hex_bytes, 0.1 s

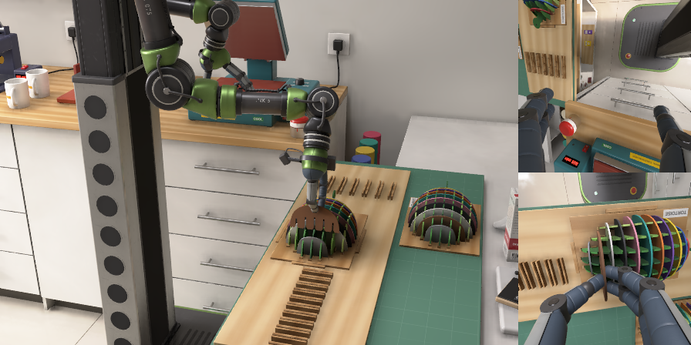R 119 721 1452, 3 99 10, 29 -10 95, 0, tips 0 -7 144, 12 7 146, -12 7 146. L -101 599 1926, 29 95 -9, -91 31 28, 126, tips 0 75 145, 12 -74 147, -12 -74 147. Base. Camera 859, -1 40 92, 100 2 0

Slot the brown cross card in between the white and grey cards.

7FF7F985E800800800FFF800800800800800800800800800800800800800800800000800800800800800800800800800800800800
